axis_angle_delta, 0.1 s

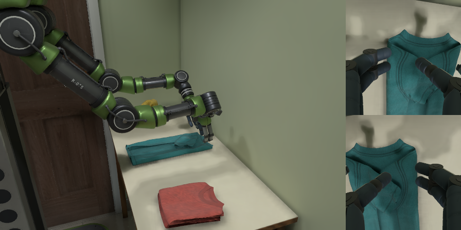R 706 -67 73, 16 18 -97, 2 -98 -18, 34, tips 0 -26 146, 12 25 147, -12 25 147. L 716 63 71, 16 -17 -97, -2 -98 17, 35, tips 0 26 145, 12 -25 146, -12 -26 146. Base. Camera 235 -1054 649, 28 87 -40, 95 -32 -2

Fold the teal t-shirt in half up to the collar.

right position: 1.3 0.5 -0.5; rotation: -0.83 -0.55 -0.10 1.1; gripper: 3.4; thumb: 0.0 0.0 0.0; index: 0.0 0.1 0.0; middle: 0.0 0.0 0.0
left position: 0.3 0.0 -0.4; rotation: 0.31 -0.81 0.49 0.3; gripper: 3.5; thumb: 0.0 0.0 0.0; index: 0.0 0.0 0.0; middle: 0.0 0.0 0.0
base: 0.0 0.0 0.0
